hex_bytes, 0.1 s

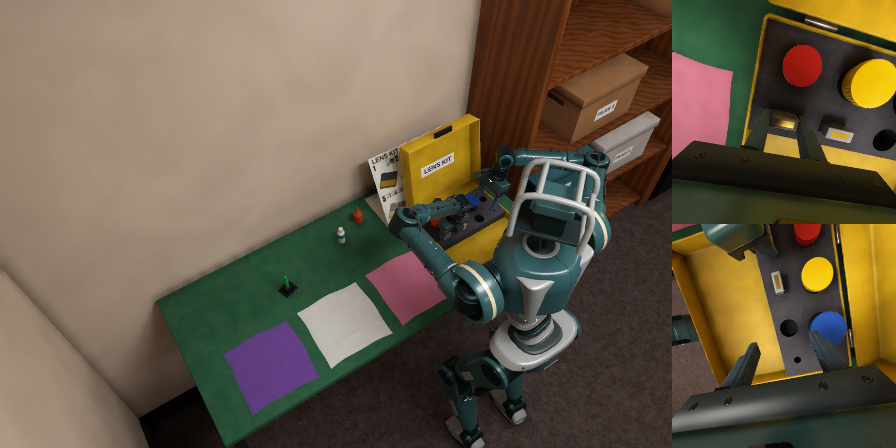R 458 1620 1430, -22 97 -12, -51 0 86, 70. L 308 1702 1345, -12 98 16, 84 2 54, 35. Base. Camera 1764, -5 77 64, 100 7 0

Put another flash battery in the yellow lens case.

8008008008008008005D98008008008008008008B5800800800
